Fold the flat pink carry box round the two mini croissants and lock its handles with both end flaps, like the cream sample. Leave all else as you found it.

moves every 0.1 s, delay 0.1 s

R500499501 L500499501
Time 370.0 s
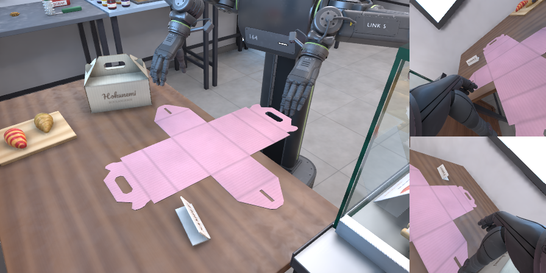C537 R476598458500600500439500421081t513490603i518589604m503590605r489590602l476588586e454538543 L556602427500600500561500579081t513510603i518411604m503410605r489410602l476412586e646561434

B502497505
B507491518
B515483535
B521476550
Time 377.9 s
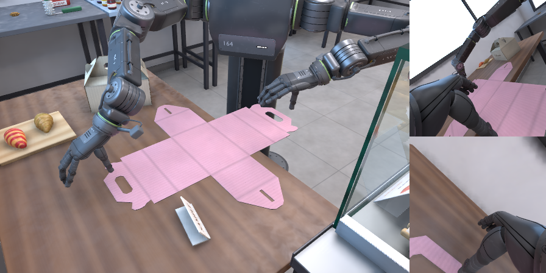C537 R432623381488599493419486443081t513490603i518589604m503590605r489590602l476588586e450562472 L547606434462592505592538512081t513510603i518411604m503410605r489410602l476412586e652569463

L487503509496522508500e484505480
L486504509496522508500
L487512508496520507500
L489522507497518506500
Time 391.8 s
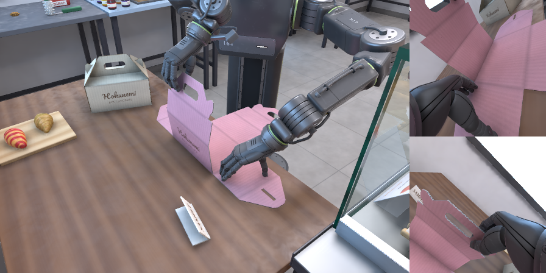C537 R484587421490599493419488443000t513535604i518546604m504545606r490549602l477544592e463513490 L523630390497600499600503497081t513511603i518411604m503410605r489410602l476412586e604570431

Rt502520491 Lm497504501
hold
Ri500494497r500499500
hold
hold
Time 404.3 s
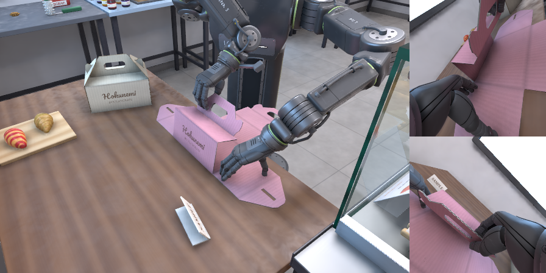C537 R499606432483598488420479444001t513531605i518545604m505545605r490545601l477542591e478519480 L523630390497600499600503497081t514510602i518411604m503411605r489410602l476412586e604570431

R459468475509500487500t500493500i500508501m500509501r500508501l499507500e451497521
R457470479509500486500t500487500i500514501m499509500r500512501l499515501e452503519
R453476492507500489500t500483500i500519501m499516500r500516501l499519501e454503523
R450482508505500492500t500481500i500520501m499517500r500519501l501519501e455501530 L501508501
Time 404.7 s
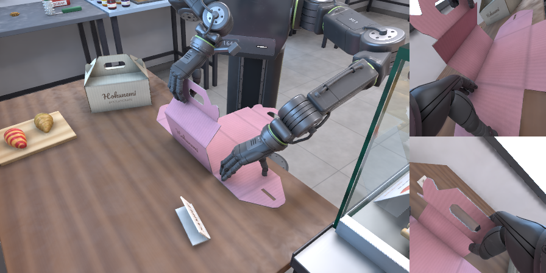C537 R486595424498600499418498443014t513526604i518553605m505553605r490553601l476550591e461516488 L523630390497600499600503497081t514510602i518411604m504411605r489410602l476412586e604569431

R449489526502500497500t500481500i500520500m500519500r500520500l500518500e457499538 L501502500m498506501
R448495537t500481500i500519500m500518500r500518500l500517497e458499544 L502494499
R445501534499500502500t500482499i500515499m500520500r500519500l501515495e461503542 L505477496
R441505523499501502500t500486499m500516500l501513494e464509535 L509458495500497501500t499500501
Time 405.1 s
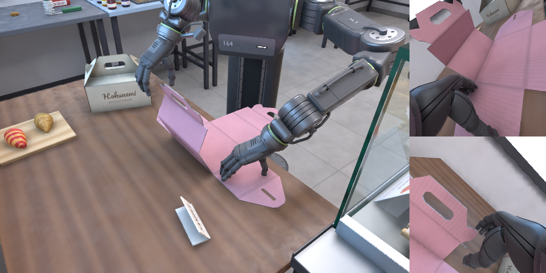C537 R466590431505600503418506443065t513501605i518581605m504577605r490578602l476577591e442517505 L523629389497600500600503497081t516507603i518411604m502415606r489410602l476412586e605568431

R439509506499501502500i500506499r500509500e469517521 L515449494499491505500t497502501m501497499
R438512490e471528508 L520451495499486509500t497503500m501495499
R438514479500501502500e472537499 L523458494499483512500t498502500m501495499
R438515475500502502500e475540494 L523464495499483512500
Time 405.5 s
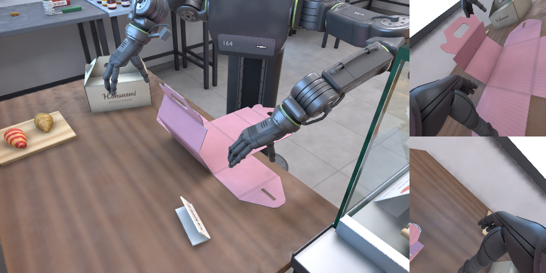C537 R447593433504600502418504443081t513490603i518589604m504589605r490590602l477587586e433521510 L527614387493600498600507506081t514509604i518411604m502414606r489410602l476412586e611562433

R437515474499502502500e478541492 L518474497499487509500
R437515476e482539491 L511483499500491506500
R436516481499502502500e484538494 L505492500
R435517489e485537498 L502497501
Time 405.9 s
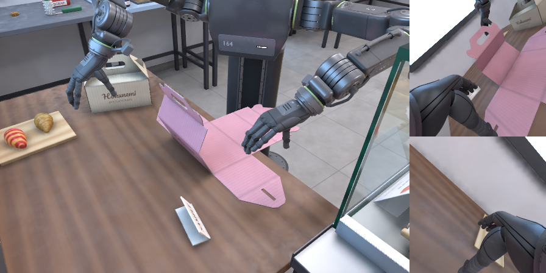C537 R426598424503600502417503445081t513490603i518589604m504590605r490590602l477587586e425535509 L533604386481598495596519523081t513510603i518411604m503411605r489410602l476412586e622559437

R435517502499502502500e483536508
R436516515498502501500e482532518
R440514529498502501500e482527528
R445514538e483525535
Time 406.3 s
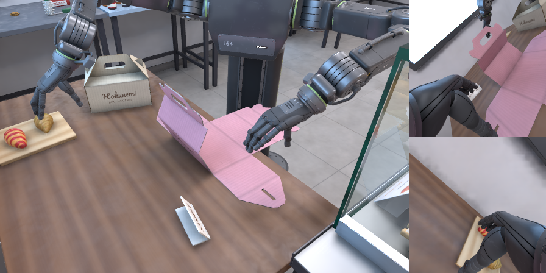C537 R403604423502600502416502446081t513490603i518589604m504590605r490590602l477587586e419547511 L534603385481598495595520524081t513510603i518411604m503411605r489410602l476412586e623559438

R449513543499501501500e485523538
R453514543499501502500
R466521533
R480527520500501501500
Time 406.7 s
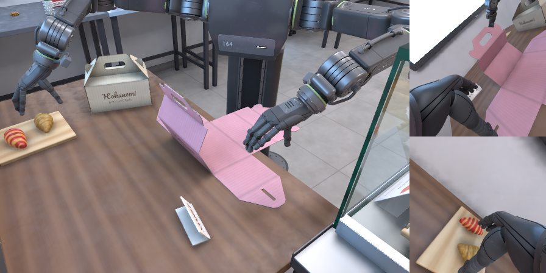C537 R384609437501600500415501447081t513490603i518589604m504590605r490590602l477587586e413555525 L534603386481598495595520524081t513510603i518411604m503411605r489410602l476412586e623559438

R492521509
R498512504 L501500500
hold
hold
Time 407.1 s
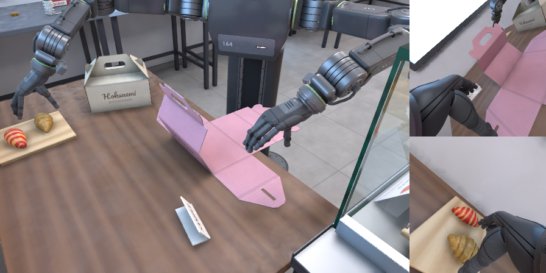C537 R378616442500600500415500448081t513490603i518589604m504590605r490590602l477587586e412559528 L534603386481598495595520524081t513510603i518411604m503411605r489410602l476412586e622559438

hold
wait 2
R502498500
L502500501
R502498501
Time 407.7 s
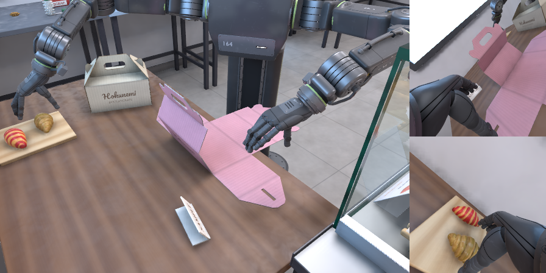C537 R379616442500600500415500448081t513490603i518589604m504590605r490590602l477587586e412559528 L534603386481598495595520524081t513510603i518411604m503411605r489410602l476412586e622559437

hold
hold
hold
R501509501500501500500t500506501i500495501m500495500r500495500l500497502
R502519502500502500500
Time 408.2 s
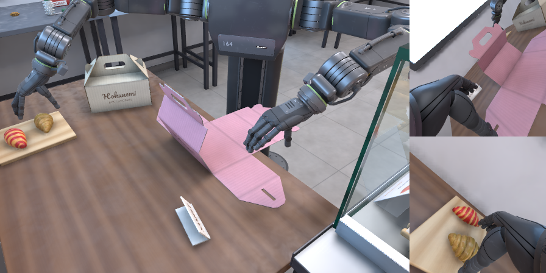C537 R379616442500600500415500448081t513490603i518589604m504590605r490590602l477587586e412559528 L534604386481598495595520524081t513510603i518411604m503411605r489410602l476412586e623559438

R502526502i500495501
R501525502499502500500t500504501m499500500r500497500l500498501
R501516502t500501500m500498500
R501508502i500499500
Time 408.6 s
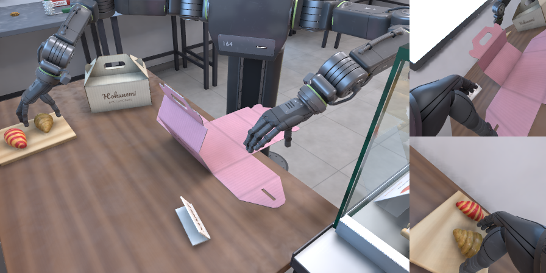C537 R379624442500600500414500450076t513496604i518584605m504585605r490585602l477584588e412561527 L534604386481598495595520524081t513510603i518411604m503411605r489410602l476412586e623559438

R501501501t500499500m500498500
hold
hold
Rt501510500i500494501m500491500r499492501l499493503
Rt502511500i500491501l498493503
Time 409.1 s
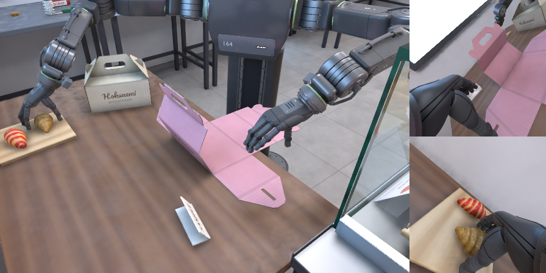C537 R379626442500600499413500450075t513496605i518583605m503583605r490584602l477584588e412562527 L534604386481598495595520524081t513510603i518411604m503411605r489410602l476412586e623559438

Rt502511500m500492500r499491501
Rt501510500i500493501m500493500r500492500l499497501
Rt501507500i500494500m500493500r500492500l500497501
Rm500493500r501493500
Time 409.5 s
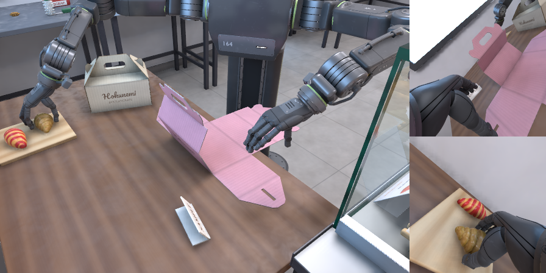C537 R379626442500600500413500450053t515508605i518574607m503574605r489574604l475577591e412562527 L534604386481598495595520524081t513510603i518411604m503411605r489410602l476412586e623559438

Rr500495499
Ri500498500
Rr500498499
hold
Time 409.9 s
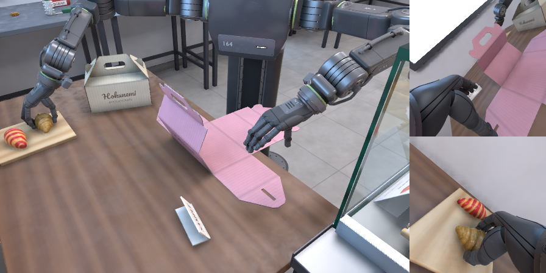C537 R379626442500600500413500450043t515512605i518569606m503567605r489566603l476574592e412562527 L534604386481598495595520524081t513510603i518411604m503411605r489410602l476412586e623559438

hold
R501486501
R501473501
R500463500r500499500
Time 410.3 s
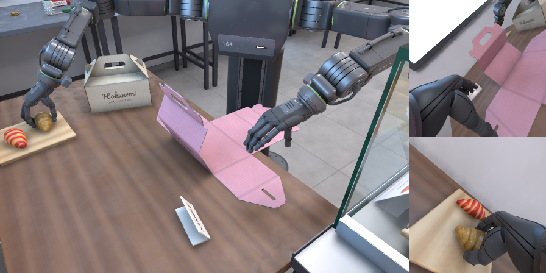C537 R379624442500600499413500450042t515512605i518568607m503567605r489566602l476574592e412562527 L534604386481598495595520524081t513510603i518411604m503411605r489410602l476412586e623559438

R501464500501500501500
R501475500
R501487501
hold
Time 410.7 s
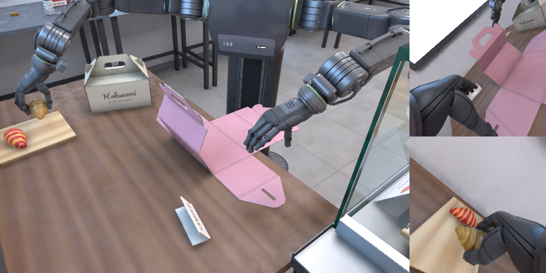C537 R379613442500600500413500451042t515512605i518568607m503567605r489565602l476574592e412559529 L534604386481598495595520524081t513510603i518411604m503411605r489410602l476412586e623559438

hold
hold
R517499499500497500500
R534499497500493500500
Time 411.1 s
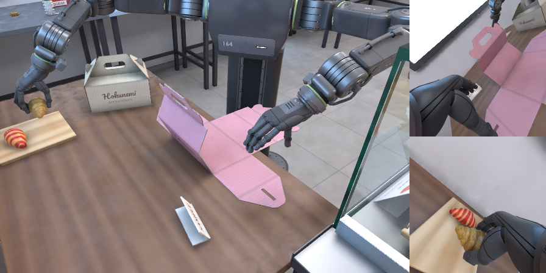C537 R379613442500600500413500450042t515512605i518568607m503567605r489565602l476574592e412559529 L534604386481598495595520524081t513510603i518411604m503411605r489410602l476412586e623559438

R552499496500489500500
R561499495500487499500
R567499495500485499500
R569500494500485499500e501497494
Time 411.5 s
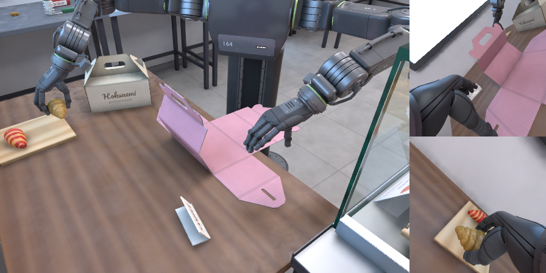C537 R396613440499600500420500440042t515512605i518568607m503567605r489565602l476574592e412559531 L534604386481598495595520524081t513510603i518411604m503411605r489410602l476412586e623559438

R569500494500485499500e502494489
R569499494500485499500e503492485
R569499495500485499500e504493481
R569499496500485500500e504493480
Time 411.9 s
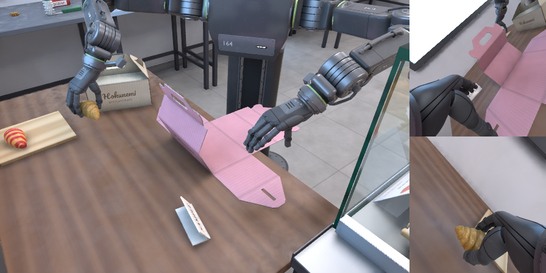C537 R420613438500600500432500427042t515512605i518568607m503567605r489565602l476574592e412558528 L534604386481598495595520524081t513510603i518411604m503411605r489410602l476412586e623559438

R569500499500485499500e505493478
R569500504500485499500e506493478
R568500509500485499500e506494479
R567500514500484499500e507494479
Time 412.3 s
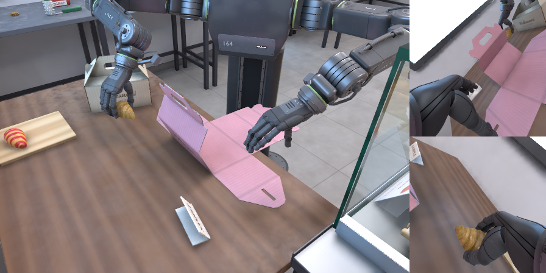C537 R444613438500600500446500416042t515512605i518568607m503567605r489565602l476574592e414555521 L534604386481598495595520524081t513510603i518411604m503411605r489410602l476412586e623559438

R566501520500485499500e508494478
R565501523500485499500e510493476
R565502521501486499500e515484469
R565502514501487499500e524475459
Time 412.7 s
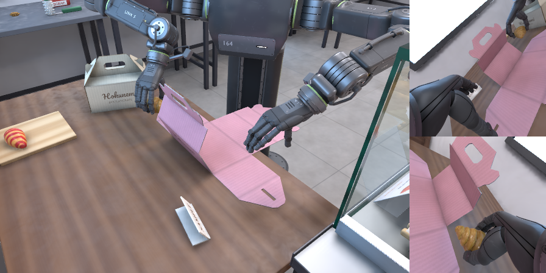C537 R467613444500600499462499407042t515512605i518568607m503567605r489565602l476574592e417553514 L534604386481598495595520524081t513510603i518411604m503411605r489410602l476412586e623559438

R561502496501490500500e535472448
R556503477500493500500e540480444
R549503460e543490445
R544504451e543499449
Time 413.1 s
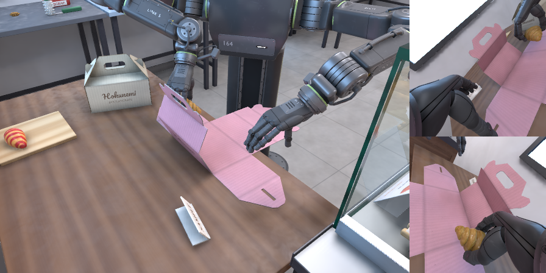C537 R487614441500600500473500404042t515512605i518568607m503567605r489565602l476574592e427545498 L534604386481598495595520524081t513510603i518411604m503411605r489410602l476412586e623559438

R541503447e544504454
R539504446e543508459
R538506447e544512463
R534509451e541515468
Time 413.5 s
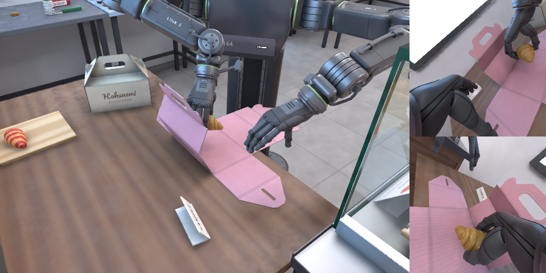C537 R501616423500600501474501404042t515512605i518568607m503567605r489565602l476574592e443545481 L534604385481598495595520524081t513510603i518411604m503411605r489410602l476412586e623559438

R525517464e531518476
R514524479
R505528491e508524490
R500526498e502523494
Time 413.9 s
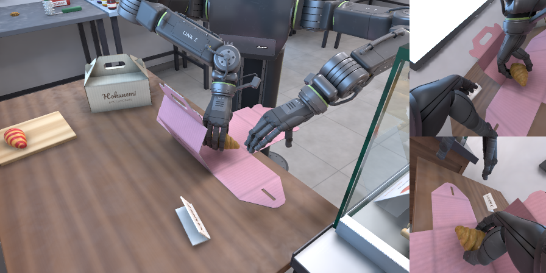C537 R510622411500600501474501403042t515512605i518568607m503567605r489565602l476574592e455550471 L534604385481598495595520524081t513510603i518411604m503411605r489410602l476412586e623559438

R499518501e499517497 L499499501
hold
R499502501
Ri500499499
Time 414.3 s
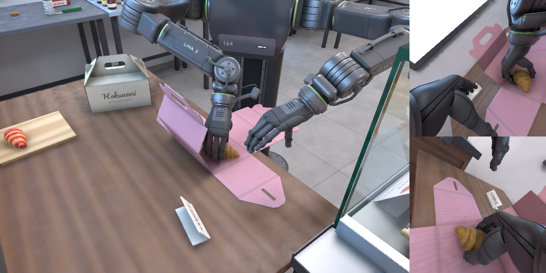C537 R510628411500600500474500404042t515512605i518568607m503567605r489565602l476574592e455556470 L534604385481598495595520524081t513510603i518411604m503411605r489410602l476412586e623559438

hold
hold
Ri500499500
R498499501
hold
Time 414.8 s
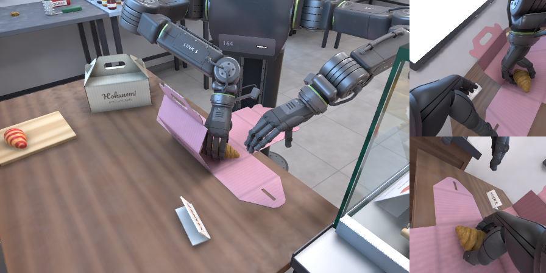C537 R510628411500600500474500404042t515512605i518567606m503567605r489565602l476574592e455556470 L534604385481598495595520524081t513510603i518411604m503411605r489410602l476412586e623559438

hold
hold
R499493502500499500500t497497500i500503500m500502500r500505500l501498500
R498485502t496490500i500508500m500508500r500510500l501502499
R497471505t497484499i500514500m500513500r500515500l501508497
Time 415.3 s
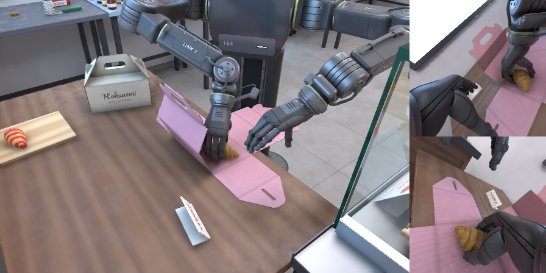C537 R510628411500600500474500403042t515512605i518567606m503567605r489566602l476574592e455556470 L534604385481598495595520524081t513510603i518411604m503411605r489410602l476412586e623559438

R493462511t499483499i500517499m500517499r500517500l500512495
R483466526t500485498i500515498m500516499r500514500l500512495e478477519
R471477541m500511500e466480528
R464488552m500505500r500506499e459484535
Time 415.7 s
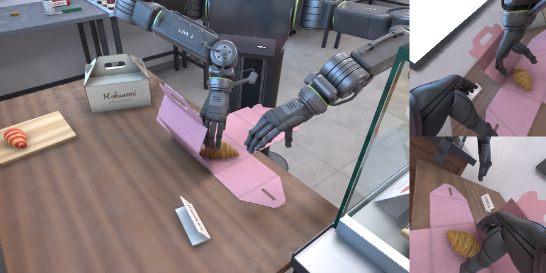C537 R507617414500600500474500403078t512494604i518585605m503585605r489585603l477584588e450550474 L534604385480598495595520524081t513510603i518411604m503411605r489410602l476412586e623559438

R460493556i500502500e460480540
R459495557e461482544
R456496555501501500500e460489549
R450497545501503500500e458499554
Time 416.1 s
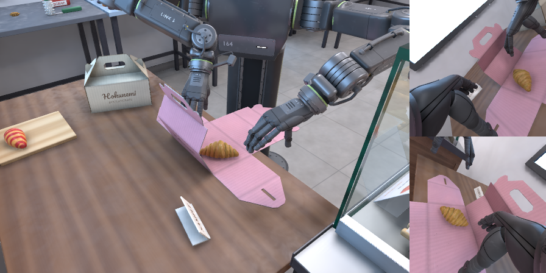C537 R494614432500600499475499403081t512489603i518590604m503589605r489590602l477588586e436543487 L534604385481598495595520524081t513510603i518411604m503411605r489410602l476412586e623559438

R443497533501504500500e460508558
R437497515501506500500e464516556
R433498501501508500500
R432498492501509501500
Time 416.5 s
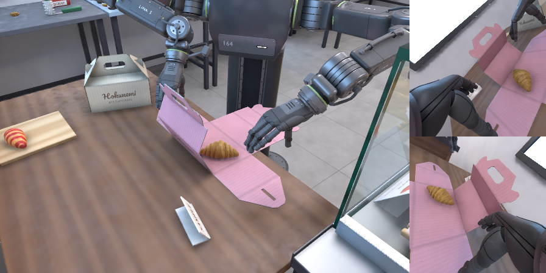C537 R476612444501600499471499404081t512489603i518589604m503589605r489590602l477588586e422544507 L534604385481598495595520524081t513510603i518411604m503411605r489410602l476412586e623559438

R432499488501509501500
R433498487500509501500
R432498487500509501500
R432497487500509501500
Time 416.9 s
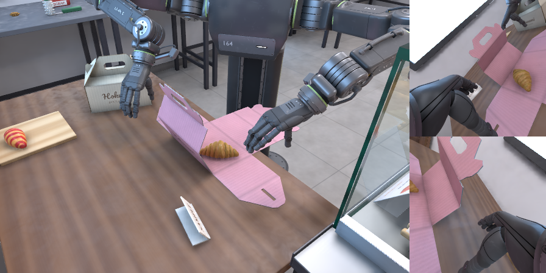C537 R452612440501600500461500408081t512489603i518589604m503589605r489590602l477588586e415550521 L534604385481598495595520524081t513510603i518411604m503411605r489410602l476412586e623559438

R432497487500510501500
R433497487500510501500
R433497487499509501500
R433497487499509501500
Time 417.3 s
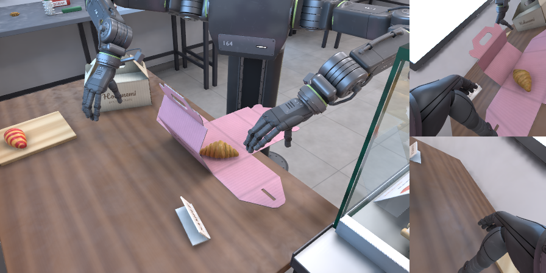C537 R428611435501600501451501413081t512489603i518589604m503589605r489590602l477588586e413554526 L534604385481598495595520524081t513510603i518411604m503411605r489410602l476412586e623559438

R433498486499509500500
R433498486500509501500
R433497486500510501500
R433497486499510501500
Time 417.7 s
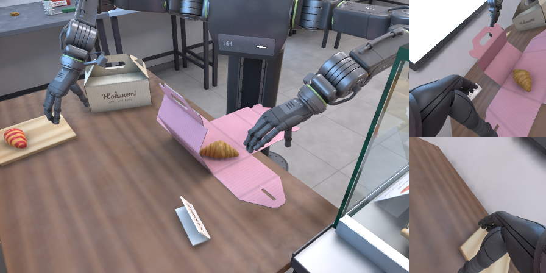C537 R405611431501600501442501419081t512489603i518589604m503589605r489590602l477588586e413555525 L534604385481598495595520524081t513510603i518411604m503411605r489410602l476412586e623559438

R434497486499509501500
R434497485499509501500
R437500486500509501500
R453510490499507502500
